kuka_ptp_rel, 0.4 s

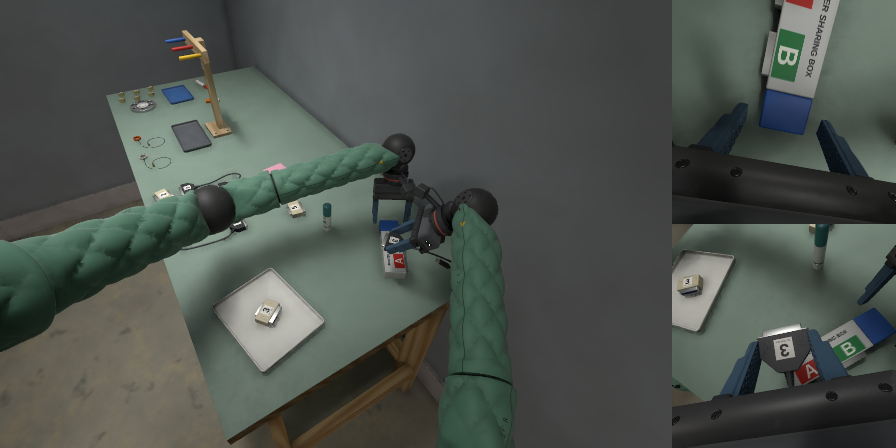R joints 65 -10 -58 50 -89 91 -79, 823 349 132, -46 52 -72, 74 67 1, 53. L joints 54 40 -40 64 -111 102 -108, 917 482 48, -13 -23 -97, -87 49 0, 80. Torso joints 743. Camera 415 -72 748, 35 61 -71, 88 -48 2

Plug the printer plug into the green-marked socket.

R: GRIP(42.9)
L: PTP_REL {A1 -0.83, A2 -0.29, A3 -0.57, A4 -0.74, A5 -0.18, A6 -1.56, A7 -0.52}
